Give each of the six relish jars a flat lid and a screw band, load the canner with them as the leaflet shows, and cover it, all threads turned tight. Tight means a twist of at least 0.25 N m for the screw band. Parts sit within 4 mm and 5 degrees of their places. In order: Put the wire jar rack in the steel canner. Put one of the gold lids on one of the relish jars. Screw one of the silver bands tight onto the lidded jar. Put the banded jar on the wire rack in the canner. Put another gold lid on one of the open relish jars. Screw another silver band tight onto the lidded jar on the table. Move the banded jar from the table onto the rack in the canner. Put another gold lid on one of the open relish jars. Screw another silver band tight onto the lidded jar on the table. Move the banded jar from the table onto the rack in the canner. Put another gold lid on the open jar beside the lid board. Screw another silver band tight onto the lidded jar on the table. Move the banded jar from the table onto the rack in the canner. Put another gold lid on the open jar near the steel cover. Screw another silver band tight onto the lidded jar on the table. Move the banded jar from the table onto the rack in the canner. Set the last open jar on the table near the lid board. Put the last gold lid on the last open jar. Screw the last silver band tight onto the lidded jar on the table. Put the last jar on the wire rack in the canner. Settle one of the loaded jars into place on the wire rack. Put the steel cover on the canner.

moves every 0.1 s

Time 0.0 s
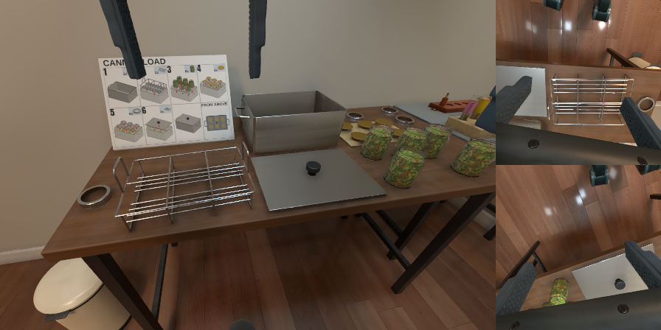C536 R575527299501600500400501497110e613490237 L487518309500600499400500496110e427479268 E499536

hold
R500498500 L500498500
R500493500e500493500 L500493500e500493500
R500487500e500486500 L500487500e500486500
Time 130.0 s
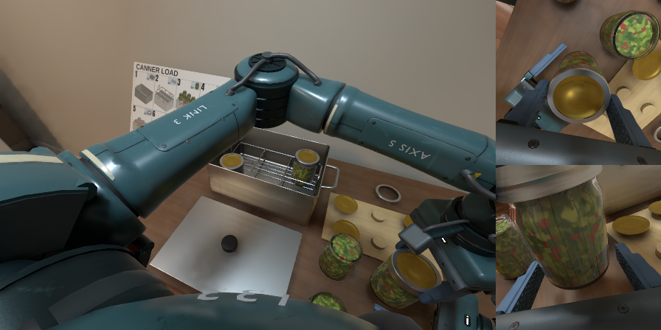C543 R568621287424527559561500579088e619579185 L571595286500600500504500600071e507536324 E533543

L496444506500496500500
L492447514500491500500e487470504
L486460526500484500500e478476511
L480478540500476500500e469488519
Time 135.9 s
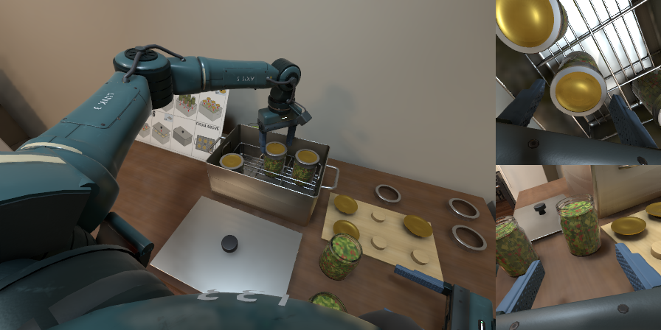C543 R572618284424527559561500579088e620576182 L522603377501600499408501461080e455538343 E533543

R530467478499499494500 L513464469493493489500
R531467482498497486497 L521472453489490484503
R525481493496493476500 L525482445487489482500
R516500505493490467500 L526489443485489481504e479505498
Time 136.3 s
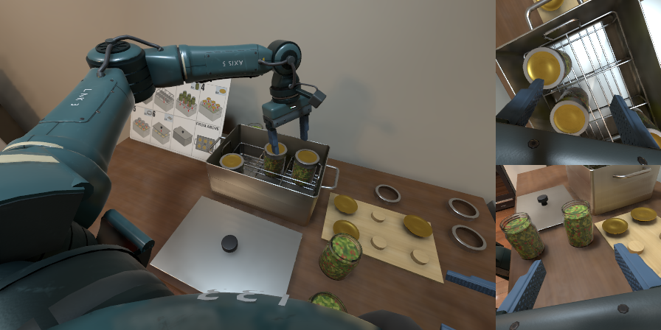C543 R585606278428544555556490582085e623561175 L530590360523597488416514448083e447537343 E533543

R511512513492487462500 L527494441484488481500
R511517516490485461500 L527496440482488481500
R512519517488483461500 L527497439481489481500
R513518517486481462497e507510562 L527498440481490482500
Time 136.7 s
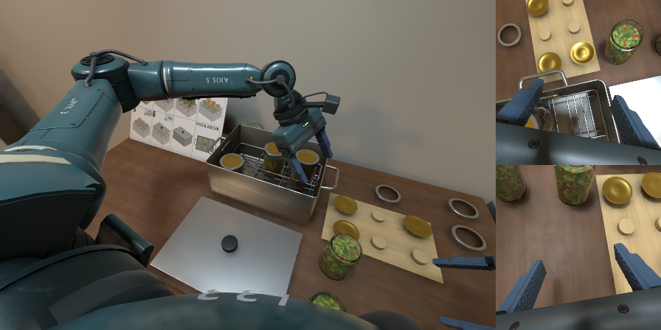C543 R590612284456583533527478594085e627565192 L542588335551582473431520431084e439542342 E533543

R512516515485480465500e503504565 L527500439480491482500
R512513514484480469500 L526503440479492482503
R509510511486484476500 L525510442479492483500
R506506507490489484500 L524517444479493484500e513530499
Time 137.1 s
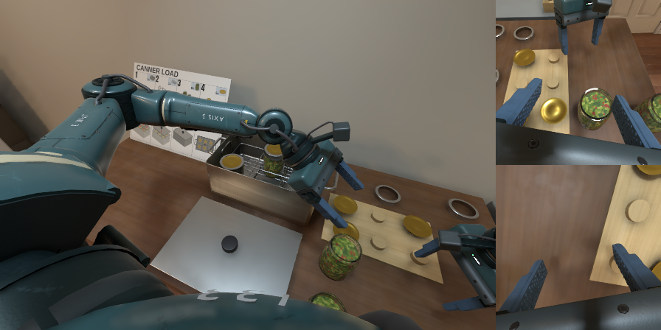C543 R595618290493600506493494600082e627566217 L553590310573556461446514417087e439552341 E533543

R503503503494494492500 L521522448480495485500
L518526454483496487500
R500501500 L514524465487497490500
R500501499500500500500 L509518477491499494500
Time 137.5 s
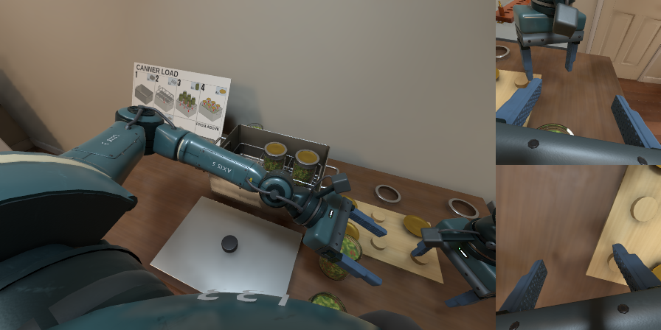C543 R595618291500600500488500599082e626566222 L561599291584531456453502412087e446566340 E533543

L505510488495499497500
R499500500
hold
hold
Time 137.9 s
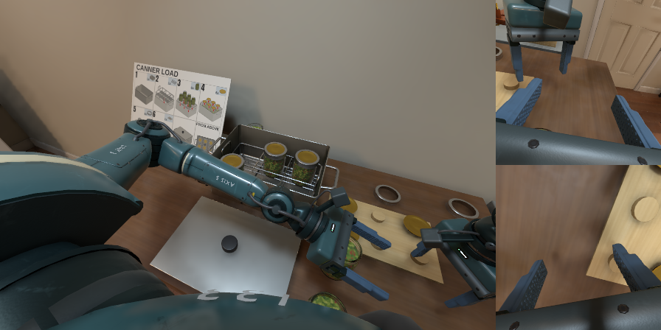C543 R595618291500600500488500599082e626566222 L563602288585527455453500412087e447571338 E533543

hold
hold
B500500502
B499500511
B498499526
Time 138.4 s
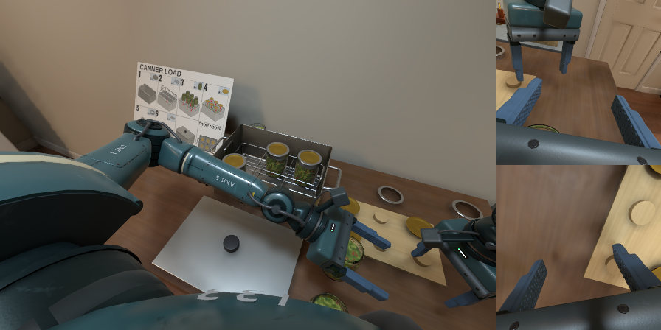C543 R595618291500600500488500599082e625566221 L562602288585527455453500411087e448570339 E533543

B497498543
B496497556
B496496564
B496496566
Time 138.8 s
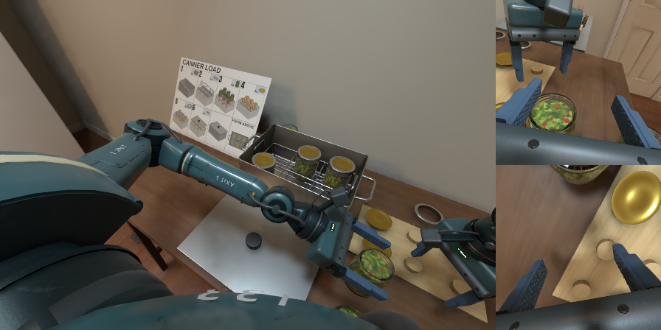C543 R595618291500600500488500599082e626566219 L563602288585527455453500411087e450570340 E533543

B496497563
B497497555
B497498543
B498499526
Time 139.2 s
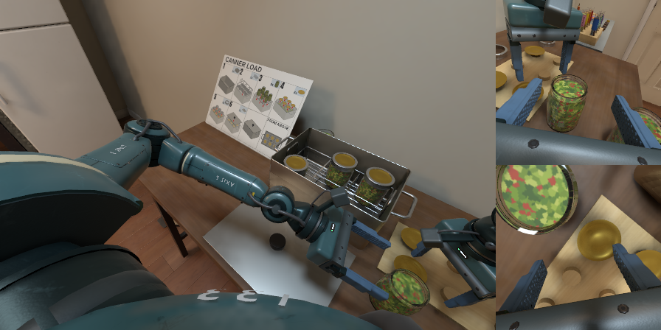C543 R595618291500600500488500599082e626566220 L562602288585527455453500411087e449570339 E533543

hold
hold
hold
hold
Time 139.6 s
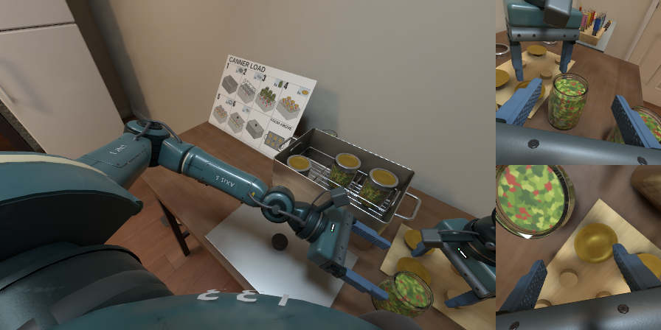C543 R595618291500600500488500599082e626566222 L563602288585527455453500411087e447571338 E533543

hold
R500503504
R501507508
R501514513
R502519516
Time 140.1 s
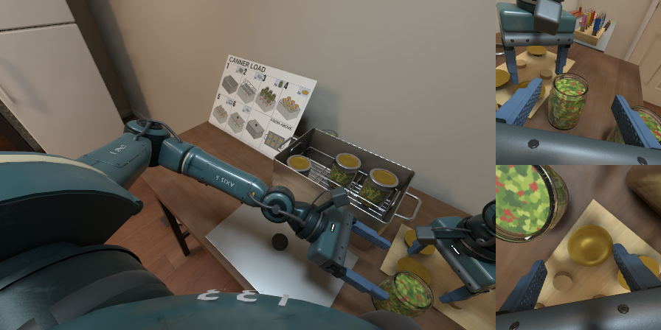C543 R596621294500600500488500599082e625567224 L563602288585527455453500411087e447570338 E533543

R501521512
R501519506
R500513501
R500507500
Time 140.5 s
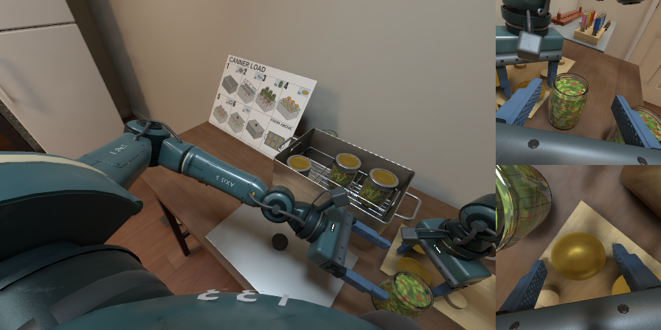C543 R596629297500600500488500599082e623570227 L563602288585527455453500411087e447570338 E533543

R500503500
hold
hold
R500500500500500500468
hold
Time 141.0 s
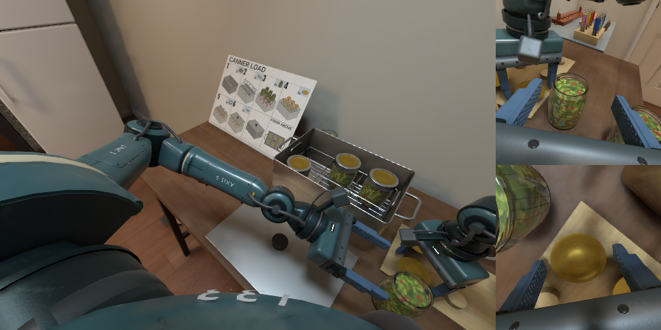C543 R596630297500600500488500599082e623571227 L563602288585527455453500411087e447570338 E533543

hold
hold
hold
hold
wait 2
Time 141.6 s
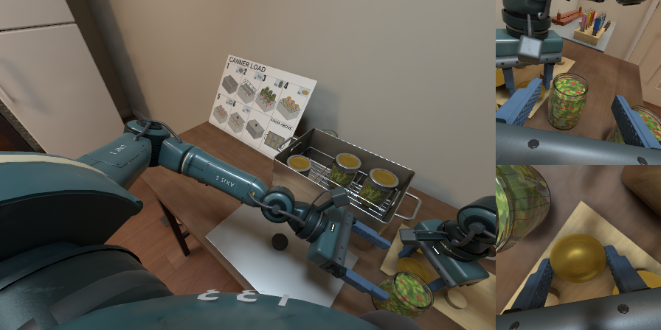C543 R596630297500600500488500599064e623571227 L563602288585527455453500411087e447570338 E533543

R500493500
R500484500
R499470499500498500500
R497457497500495500500
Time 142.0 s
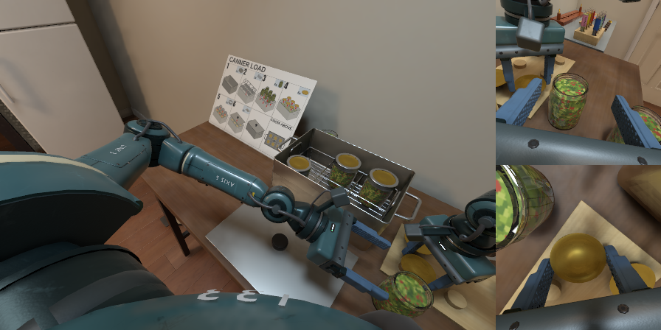C543 R596623297500600500487500599064e623568227 L563602288585527455453500411087e447570338 E533543

R493448494500491500500
R489445491500485500500
R482454484499474500500
R476468478499464500500
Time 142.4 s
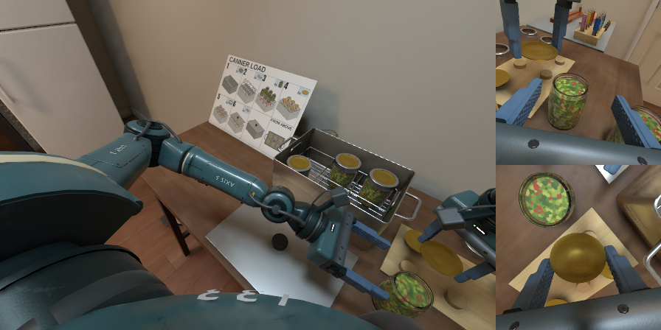C543 R591601293500600500464500593064e626559227 L563602288585527455453500412087e447571338 E533543

R474483476500462500500
R477493478500465501500
R483499485500474501500
R489501491499484500500
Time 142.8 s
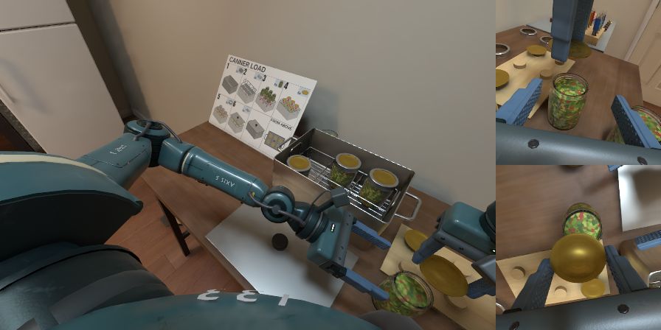C543 R582597284500600501424499565064e627557225 L563602288585527455453500412087e447571338 E533543

R495501496499493500500
hold
hold
R499504500
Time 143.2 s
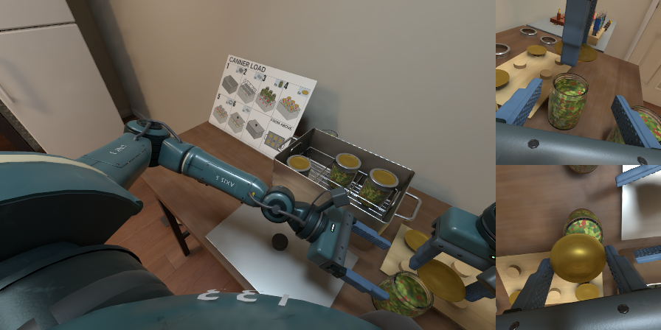C543 R580597283500600500420500560064e627558226 L563602288585527455453500412087e447570338 E533543

R496510500
R494518501
R493524501
R495523501
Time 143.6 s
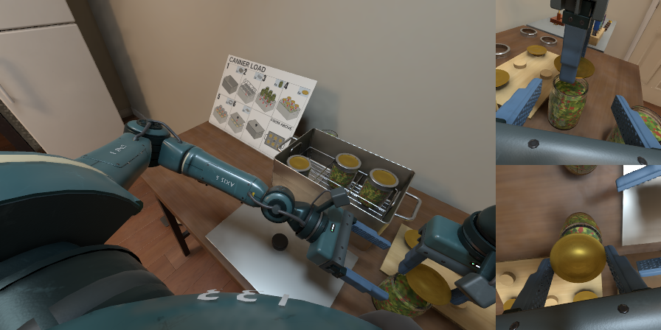C543 R578604283500600500420500560064e626561226 L563602288585527455453500411087e447570338 E533543

R498517500
R499510500
R500506500
hold
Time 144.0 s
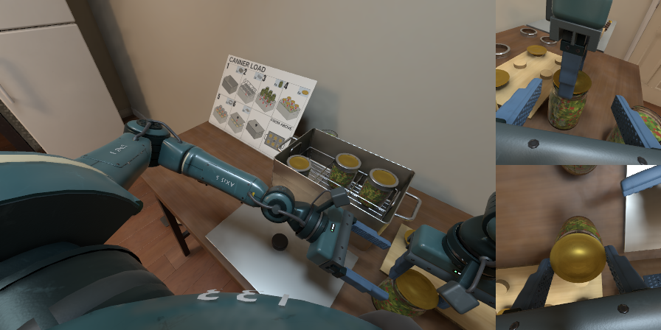C543 R577609283500600500420500560064e625563226 L563602288585527455453500411087e447570338 E533543

R500501500500500500516
hold
hold
hold
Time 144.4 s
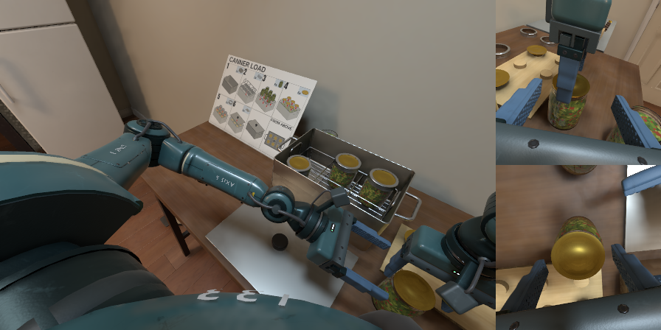C543 R577609283500600500420500560080e625564226 L563602288585527455453500411087e447570338 E533543

hold
hold
R501492500
R505486500500501500500
R520486497500504500500
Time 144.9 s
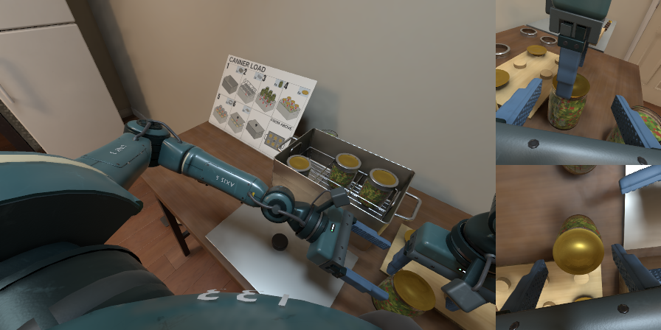C543 R578606283500600500420500560080e626562226 L563602288585527455453500411087e447570338 E533543

R537491493500507500503
R551500491501509500500
R558508490500510500500
R560512490500511500500
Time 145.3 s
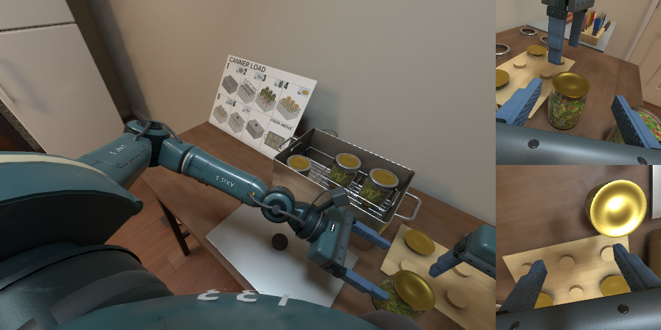C543 R598606280500600500428500570083e629559212 L563602288585527455453500412087e447571338 E533543

R561512490500511500500
R561512490500511499500
R561512490500511499503
R561512490500511500500
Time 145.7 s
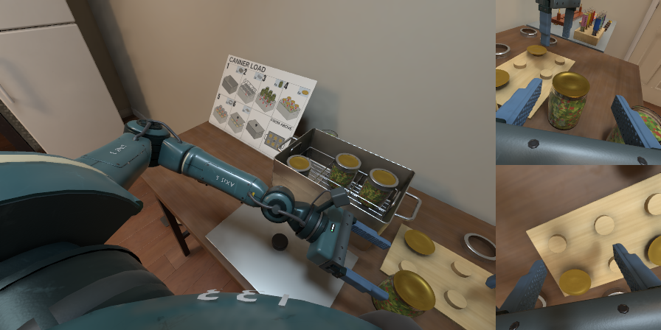C543 R624611276500600500441500581083e630558201 L563602288585527455453500411087e447570338 E533543

R561512490501511500504
R561512490501512499500
R560512490500511499500
R557511491500510499500
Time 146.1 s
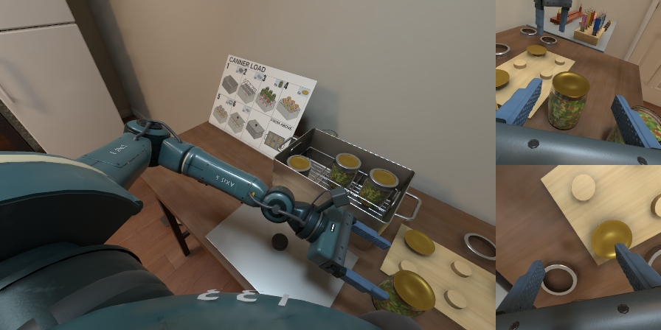C543 R651616271499600500455500589087e629558199 L563602288585527455453500411087e447570338 E533543

R550509493500509499500
R537507495500507499500
R522504498500504499500
R510502500
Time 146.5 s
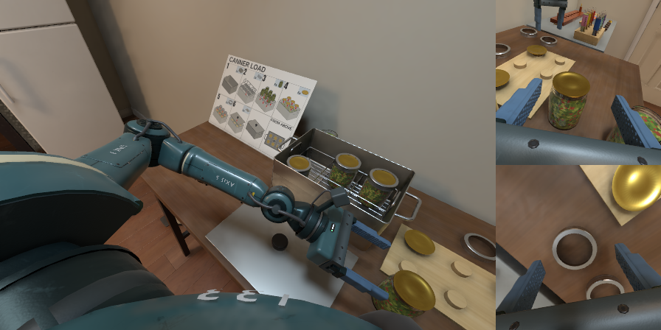C543 R667619269499600500465500594087e629559204 L563602288585527455453500411087e447570338 E533543

hold
R500500500
hold
R500500500
hold
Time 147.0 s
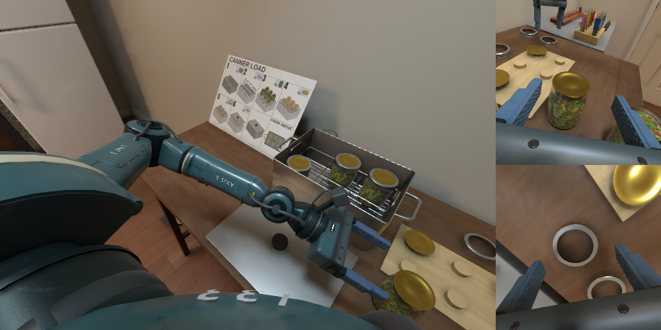C543 R668620269500600500465500594087e629559204 L563602288585527455453500411087e447570338 E533543

R500503500 L502503500
R501507499 L504507499
R502515498 L510514497
R503523498 L516523495
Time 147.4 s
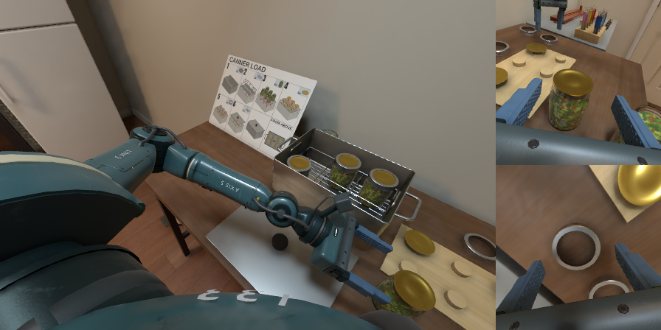C543 R669624268500600500465500594087e629560204 L566606287585527455453500412087e449574337 E533543

R503525498 L521529493
R502522498 L523529492
R500516499 L522525491
R500511500 L520521490
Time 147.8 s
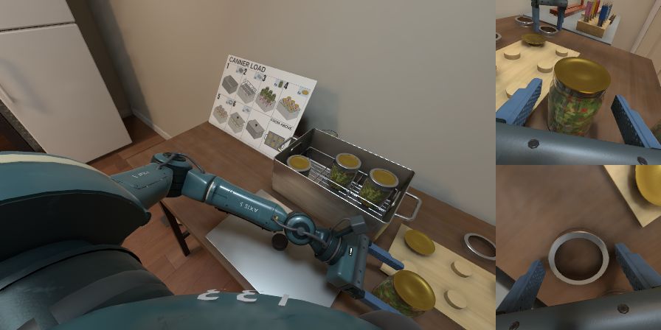C543 R669633268500600500465500594087e628563206 L575618283585527455453500412087e458586331 E533543

R500506500 L516515492500499500500
L510510495
R500500500500501500500 L505506498
L502502500
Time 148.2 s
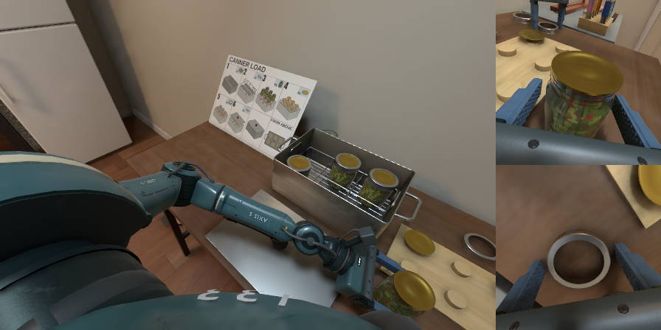C543 R669634268500600500465500594087e628564206 L579621281586527455454500411087e463590328 E533543

hold
hold
R500499500500500500469 L500500500500500500463
hold
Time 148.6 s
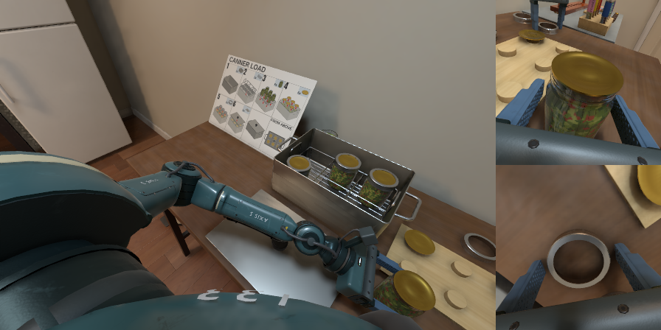C543 R669634268500600500465500594082e628564206 L579621281585527456454500411077e463590328 E533543

hold
hold
hold
hold
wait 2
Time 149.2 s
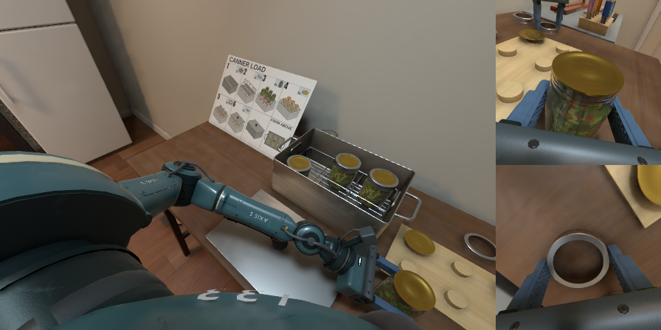C543 R669633268500600500465500594071e628564206 L579621281586527456454500411069e463590328 E533543

R499493500
R497484501500498500500
R490471503501494500500
R480461504500490500500
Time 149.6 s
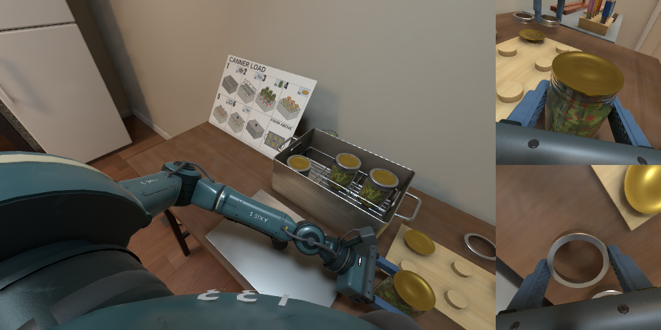C543 R666625268500600500460500592071e629561204 L579621281585527456454500411069e463590328 E533543

R470455506500485500500
R461455507500481501500e503482489
R454461509499477501500
R448470510499474501500
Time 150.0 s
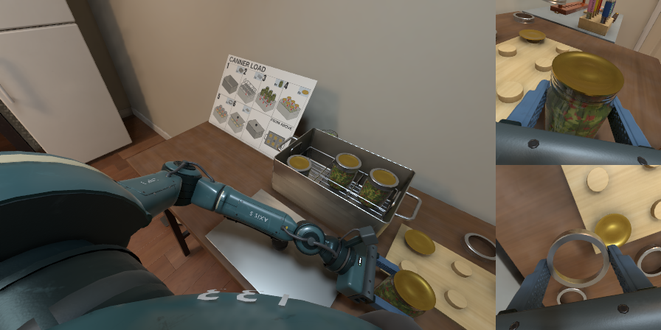C543 R649607272501600500435500576071e630554199 L579621281586527456454500411069e463590328 E533543

R443482511500471501500
R439491512500469501500
R438498513500469500500
R438500513499469500500
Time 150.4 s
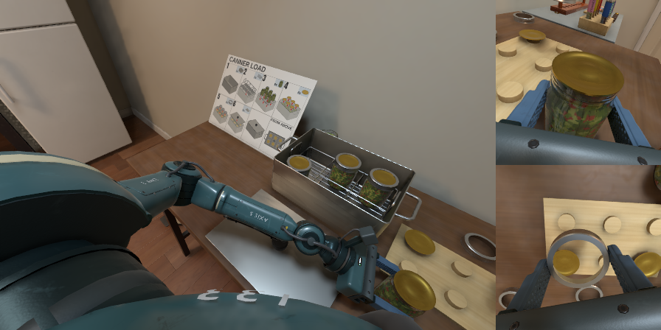C543 R623603277501600501408501540071e630554201 L579621281586527456454500411069e463590328 E533543

R438501512499469501500
R438501513500469501500
R438501512500469501500
R440500512500469501500
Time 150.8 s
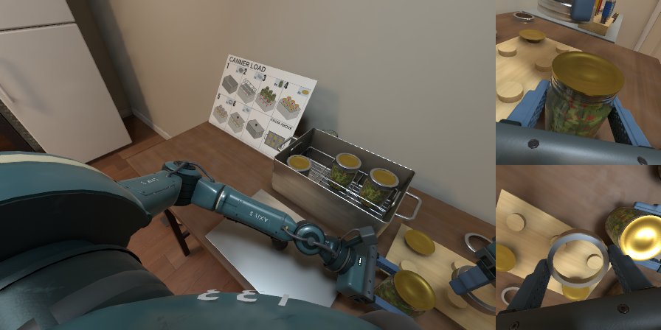C543 R597603282500600500400500495071e629557212 L579621281586527456454500411069e463590328 E533543

R444500512500471501500
R450500510500475500500
R464500507500482500500
R478500505500489500500
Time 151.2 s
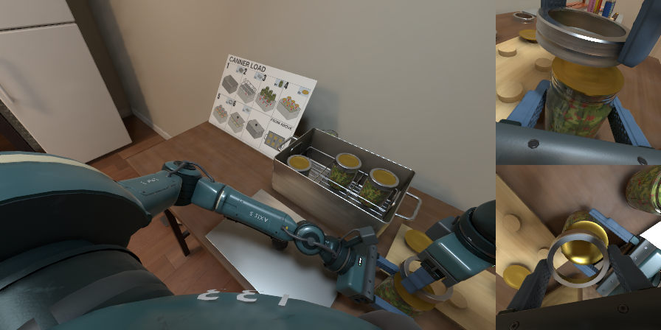C543 R578603286500600500407500463071e626560227 L579621281585527456454500411069e463590328 E533543

R490500502500495501500
hold
hold
hold
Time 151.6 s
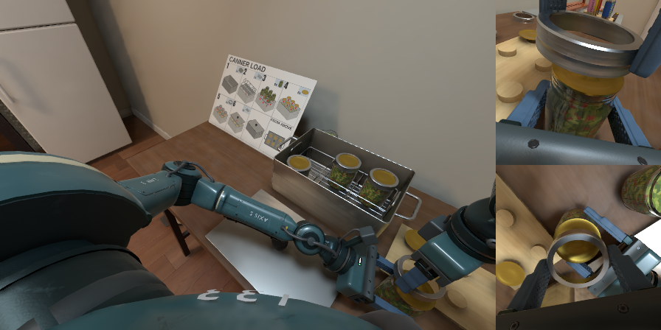C543 R576603286500600500408500460071e625560229 L579621281586527456454500411069e463590328 E533543

R502504496
R503508492
R502510493
R501510497
